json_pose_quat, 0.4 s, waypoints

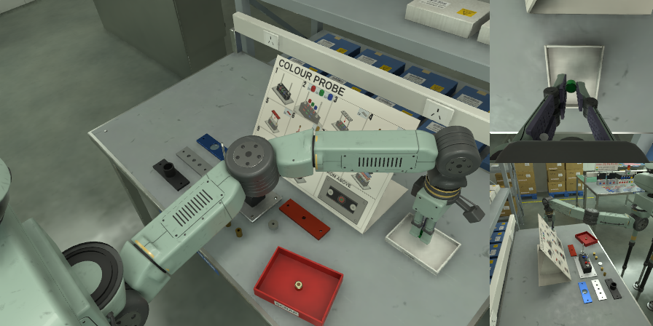R 825 -271 61, 0 0 -100, 100 -2 0, 15. Base. Camera 267 -413 820, 41 56 -72, 73 -67 -11
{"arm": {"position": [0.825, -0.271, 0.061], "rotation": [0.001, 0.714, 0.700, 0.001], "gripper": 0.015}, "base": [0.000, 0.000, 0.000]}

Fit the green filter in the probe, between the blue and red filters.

{"arm": {"position": [0.731, -0.185, 0.134], "rotation": [-0.001, 0.714, 0.700, 0.000], "gripper": 0.010}}
